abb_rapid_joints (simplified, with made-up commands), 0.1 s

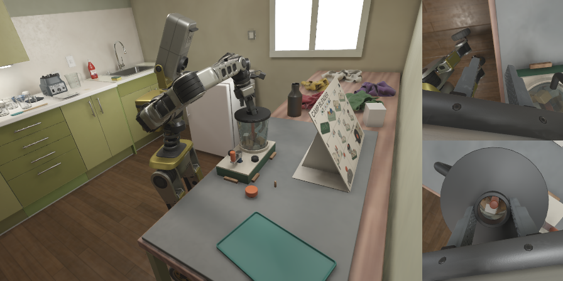R joints 123 21 -98 99 -70 79 48, 425 -10 1188, 22 12 -97, 48 -88 0, 49. L joints 117 56 -98 122 -70 94 -61, 349 204 1129, 0 0 -100, 80 -60 0, 39. Torso joints 476. Base. Camera 621 -995 1589, -34 82 -47, 94 32 -12
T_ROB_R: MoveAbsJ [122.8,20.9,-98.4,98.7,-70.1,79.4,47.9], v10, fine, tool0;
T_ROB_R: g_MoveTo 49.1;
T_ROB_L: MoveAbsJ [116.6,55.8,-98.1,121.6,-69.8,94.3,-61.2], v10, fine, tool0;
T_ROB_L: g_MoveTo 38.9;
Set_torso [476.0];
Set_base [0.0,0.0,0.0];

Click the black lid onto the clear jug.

T_ROB_R: MoveAbsJ [120.8,20.4,-99.9,99.1,-71.6,77.6,47.8], v150, fine, tool0;
T_ROB_R: g_MoveTo 39.1;
T_ROB_L: MoveAbsJ [116.4,55.6,-98.2,120.8,-69.8,94.4,-61.7], v40, fine, tool0;
Set_torso [474.6];
Set_base [0.0,0.1,0.0];
